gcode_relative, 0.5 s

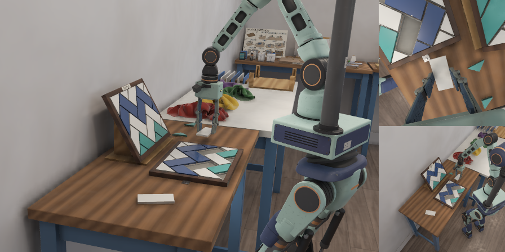R 430 106 63, 0 1 -100, 93 36 1, 47. Base. Camera -638 1361 554, 65 -70 -29, -72 -69 4

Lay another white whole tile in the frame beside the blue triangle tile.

G91 G1 X-91.4 Y81.5 Z3.1 A-0.3 B0.4 C-30.7 S41.6
